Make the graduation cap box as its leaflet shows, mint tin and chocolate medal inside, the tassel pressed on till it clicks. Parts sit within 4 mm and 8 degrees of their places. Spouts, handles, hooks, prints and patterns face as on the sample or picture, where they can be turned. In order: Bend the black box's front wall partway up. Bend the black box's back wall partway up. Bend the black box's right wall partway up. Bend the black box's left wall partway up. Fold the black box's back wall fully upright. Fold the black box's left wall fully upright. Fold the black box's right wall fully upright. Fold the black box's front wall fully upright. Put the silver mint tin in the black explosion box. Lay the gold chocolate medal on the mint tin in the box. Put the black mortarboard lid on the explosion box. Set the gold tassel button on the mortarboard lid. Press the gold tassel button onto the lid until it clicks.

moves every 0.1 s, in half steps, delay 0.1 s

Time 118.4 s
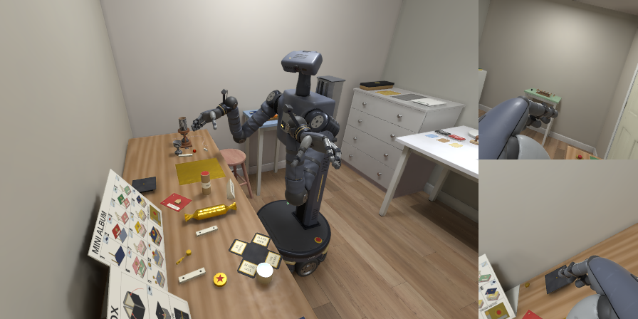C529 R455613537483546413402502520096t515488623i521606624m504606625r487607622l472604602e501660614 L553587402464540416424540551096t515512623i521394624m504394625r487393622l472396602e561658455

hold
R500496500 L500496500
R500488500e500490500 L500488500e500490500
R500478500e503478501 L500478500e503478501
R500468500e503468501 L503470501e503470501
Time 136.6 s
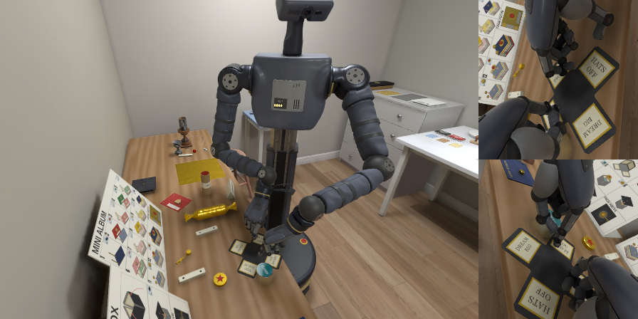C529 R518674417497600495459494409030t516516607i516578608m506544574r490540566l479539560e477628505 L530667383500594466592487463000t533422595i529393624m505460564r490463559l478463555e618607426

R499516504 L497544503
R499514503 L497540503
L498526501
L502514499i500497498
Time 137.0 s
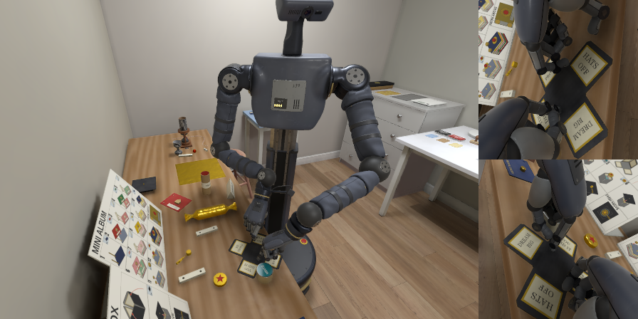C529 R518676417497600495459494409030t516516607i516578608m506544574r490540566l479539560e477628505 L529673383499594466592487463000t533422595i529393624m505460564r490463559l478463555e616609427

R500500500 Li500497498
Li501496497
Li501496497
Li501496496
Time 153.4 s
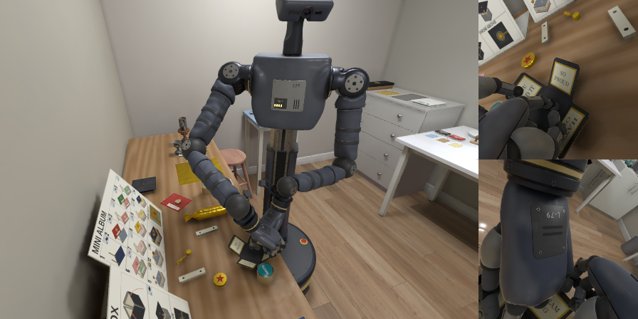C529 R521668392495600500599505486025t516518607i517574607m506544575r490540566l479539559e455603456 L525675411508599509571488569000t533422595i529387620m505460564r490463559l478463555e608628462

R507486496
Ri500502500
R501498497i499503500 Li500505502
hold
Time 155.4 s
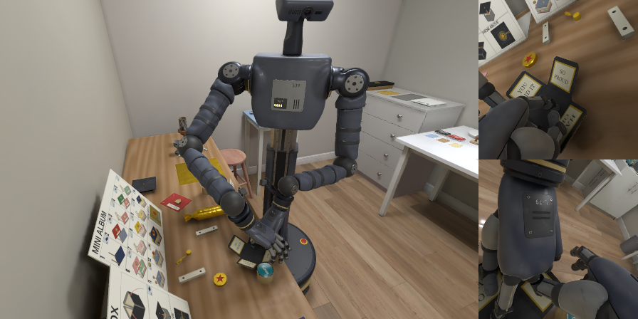C529 R517666389493600498599507486058t566570604i525642599m504645610r482634608l459608598e453601455 L526675412506600507570491571000t533422595i529391621m505461562r491464556l478463555e611628465

Rt500526475i502495505m501499500r501503497l500512491 Lr499499501
Rt489517488i502490510m500451519r502472515l502496502 Li499503501m500498502r499498503
Rt479509495i502479517m501404499r504423506l508459513 Li499503501m500498503
Rt470504496i502476516m501405458r506404467l516424493 Li499502501r498498504
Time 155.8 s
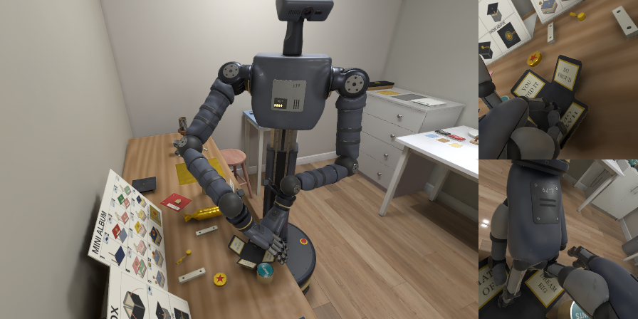C529 R517666390494600499599506488023t558575603i528631609m505595626r485603620l462605598e454601455 L527675412504600505569494572000t533422595i528396623m505459564r491463556l478463555e612628466

R531490511503504497500t474504493i501483511m500444443r506434441l517431461
Rt484504494i500491505r502478449l516466454 Li500497499r499498503
R511500503t494502494i500494503l506495471 Li501496498m500501499
Rt498501496m500500493r500501495l500501491 Li501495498
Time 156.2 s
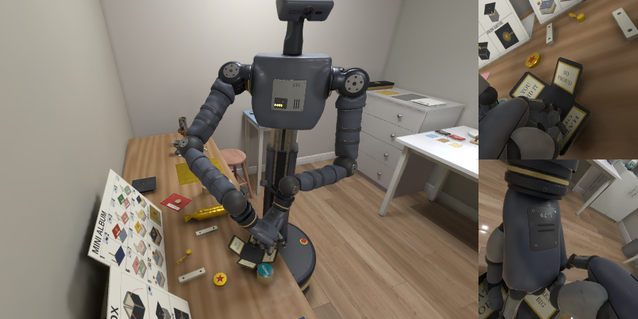C529 R521665391496600501599504487000t532576599i529613620m505539570r490537562l478537561e454601455 L525675411506600507570491571000t533422595i527396624m505459565r489461560l478463555e610628464

Rt500501494m500501495r500500498l499501497 Li501498499
Rt501500495m500501496r500501499l500500498 Li501497499
L500500500i502498499
Rt502500497 L502492499r500501500l500499499
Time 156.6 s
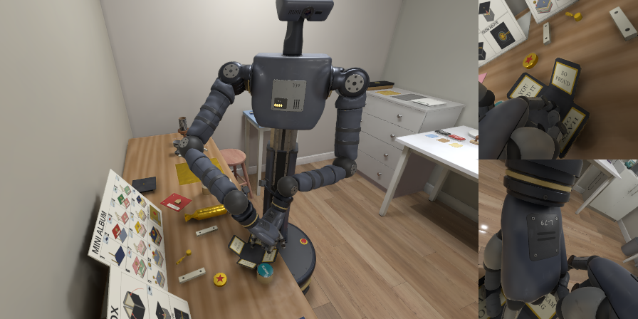C529 R521665392495600501599505486000t532577592i529610622m505540564r490538559l478537555e454602455 L525675412508599508571488570000t533422595i528391621m505460564r489461561l478463555e608628463

Rt502501497 L500480500i501499499r500501499
Rt501501497 L500472500
R483490499503508501500 L503472497500508500500i499500500l501500500
R460478494508520504500t499500504 L508474493501518502500r501501499
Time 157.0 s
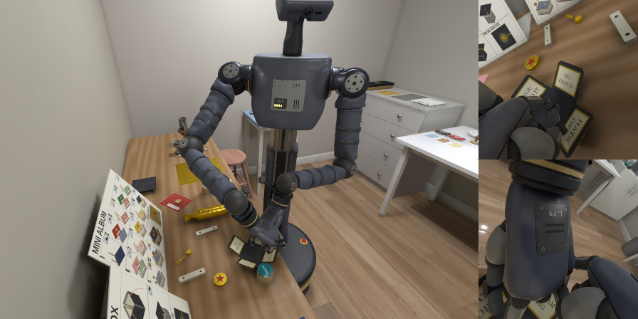C529 R520664392495600502599505484000t534578589i529610622m505540564r490538559l478537555e453601455 L525670411509599509572487568000t533422595i529390621m505460564r490462560l478462554e608627461

R438480485512530504500t499500505 L512480492501524502500
R425490478514534504500 L517488494498524501500
R424496474514534504500 L520496496500524500500
R427496471514534504500 L518502496502526499500
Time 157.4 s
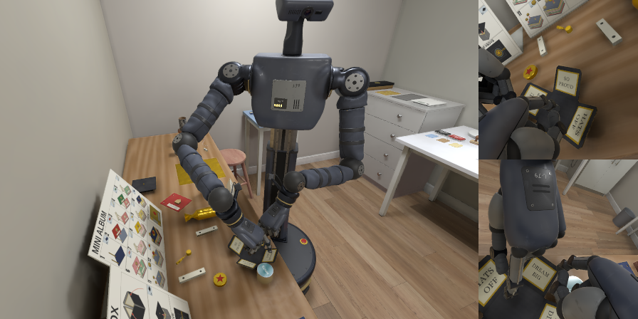C529 R507661388494599511593510464000t533578594i529610622m505540564r490538559l478537555e449599456 L528667410510599507582488556000t533422595i529390621m505460564r491462559l479462554e613626457

R432498474514534504500 L515510493501524497500
R435500475513536502500 L508518491501522497500
R448512481513534502500 L502516493500516500500
R465526488512528504500 L501508497500506500500
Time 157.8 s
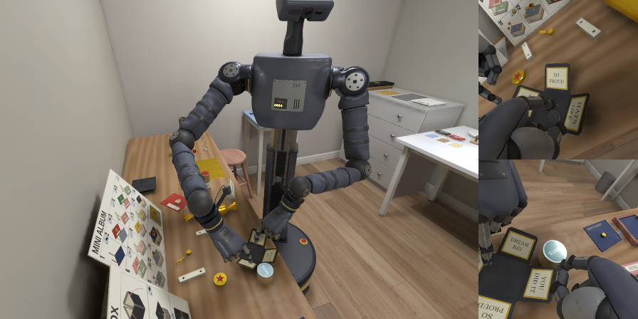C529 R491662383497597525578518440000t533578594i529610622m505540564r490538559l478537555e446596456 L531669408512599505591486539000t533422595i529390621m505460564r491462559l479462554e617623451

R482522496508518504500
R494508500503508501500
hold
hold
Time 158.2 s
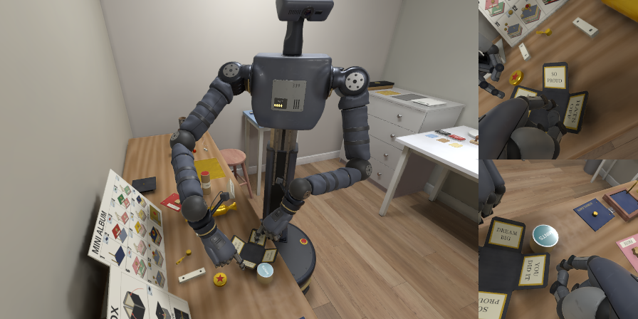C529 R488664382498596529572521434000t533578594i529610622m505540564r490538559l478537555e447596456 L531670408513599505591486539000t533422595i529390621m505460564r491462559l479462554e617623451

R501512502 L498514501
R504524505 L498526501
R506522513 L499526503
R508510518 L501518502
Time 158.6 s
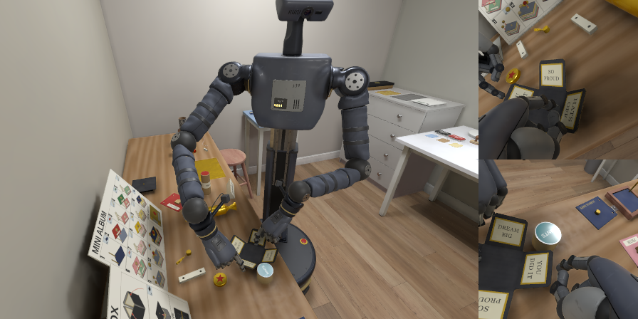C529 R489668384498596529572521434000t533578594i529610622m505540564r490538559l478537555e447598457 L531674408513599505591486539000t533422595i529390621m505460564r491462559l479462554e616624452

R508494523 L501508502
R508482523
R509482520e480490511 L500504500i500501501
R509486522
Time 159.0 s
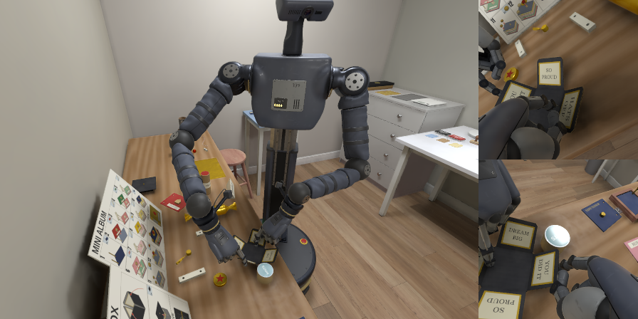C529 R491666388498596528572521434000t533578594i529610622m505540564r490538559l478537555e445598460 L530675408512599505591487539000t533422595i528390621m505460564r491462559l479462554e616624452

R512486530 Li501500501
R514486537
R518494541 Li501499500
R518506541i500500499 Li500501500
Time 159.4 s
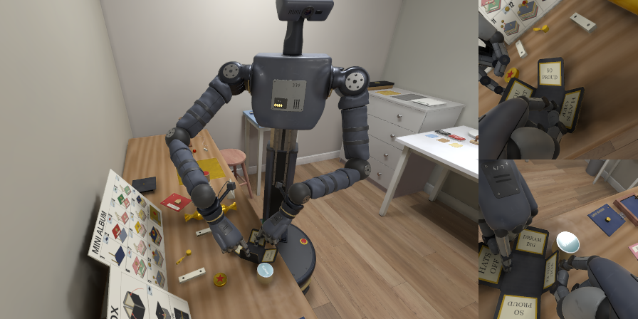C529 R494663395498596528572521434000t533578594i529610622m505540564r490538559l478537555e440597464 L530675408512599505591487539000t533422595i529391622m505460564r491462559l479462554e617624452

R513520534
R511530526 Li500500499
R508532518i499499500 Li500499499
R507530515
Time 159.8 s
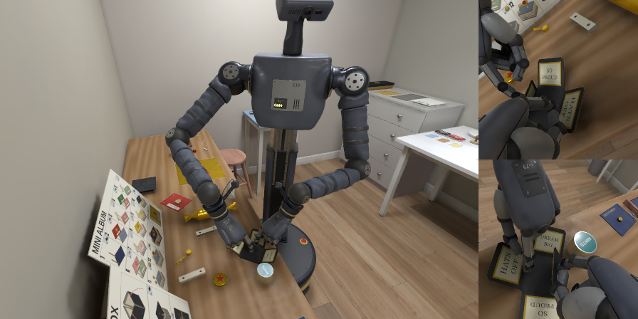C529 R497668402498596528572521434000t533578594i529610621m505540564r490538559l478537555e439599469 L530675408512599505591487539000t533422595i529390621m505460564r491462559l479462554e617624452

R503526508
R501522504i500498501
R500514500
hold
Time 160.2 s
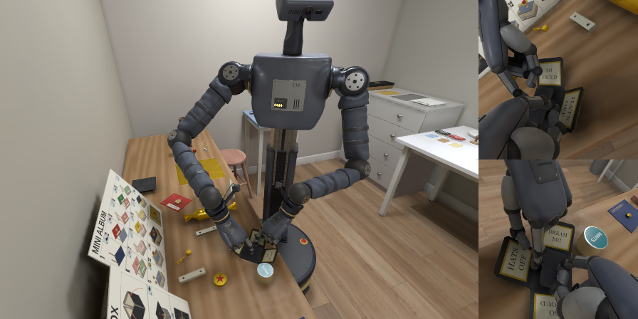C529 R497673404498596528572521434000t533578594i528608621m505540564r490538559l478537555e440601470 L530675408512599505591487539000t533422595i529390621m505460564r491462559l479462554e617624453

hold
Ri500500501
hold
R497498499i500502500
R496490495 Li501500501
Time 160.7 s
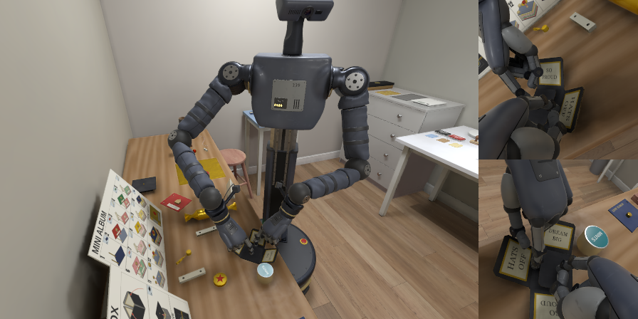C529 R497673404498596528572521434000t533578594i529608622m505540564r490538559l478537555e440601470 L530675408512599505591487539000t533422595i529390621m505460564r491462559l479462554e617624453

R496480489i500502499
R493478479i500502499
R489482474i500501500 Li501499499
R488490470i500499500
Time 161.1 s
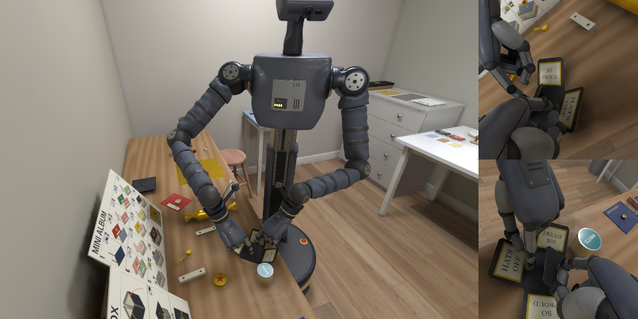C529 R496669401498596528572521434000t533578594i529610621m505540564r490538559l478537555e440600468 L530675408512599505591487539000t533422595i529390622m505460564r491462559l479462554e617624452

R487496466i500499500
R487500468 Li500501500
R489504472
R492504484
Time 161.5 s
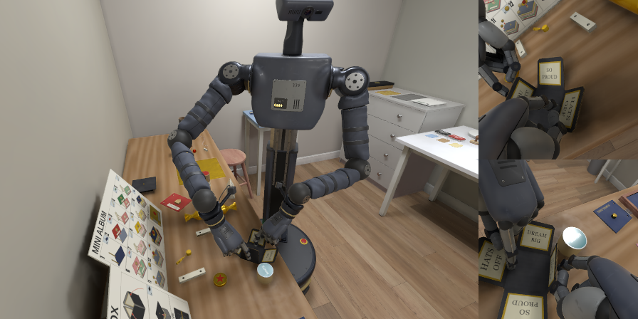C529 R493668393498596529572521434000t533578594i529610621m505540564r490538559l478537555e443599463 L530675408512599505591487539000t533422595i529389621m505460564r491462559l479462554e617624453

R498500494
hold
R500500500
hold
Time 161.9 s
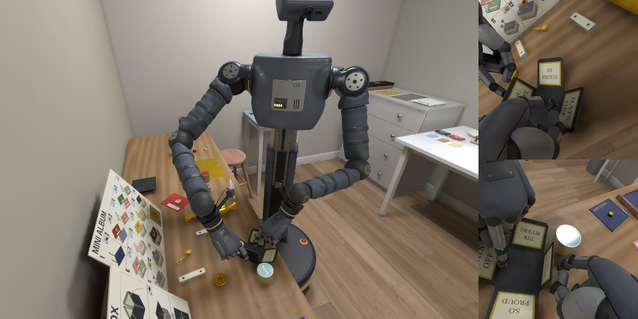C529 R492668392498596528572521434000t533578594i529610621m505540564r490538559l478537555e443599462 L530675408512599505591487539000t533422595i529390621m505460564r491462559l479462554e616624453

hold
L503496501i499502501
L503488501
L500478500
R500494500500498500500 L500470500499498498500i500499500
